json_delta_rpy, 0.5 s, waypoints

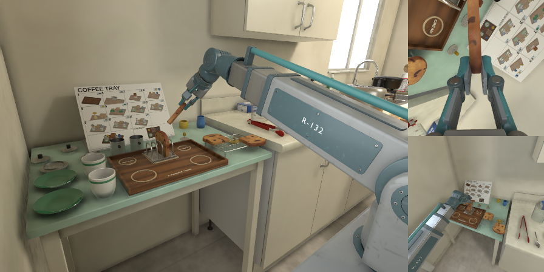R 757 -9 232, 72 10 -69, 54 55 64, 12. Base. Camera 20 427 398, 77 -55 -33, -58 -82 1

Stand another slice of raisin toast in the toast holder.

{"arm": {"position": {"x": 36.9, "y": 66.3, "z": -2.4}, "rotation": {"roll": -35.4, "pitch": 1.7, "yaw": 25.2}, "grip": 0.10}, "base": {"forward": 0.0, "left": -0.1, "turn_left": 0.0}}
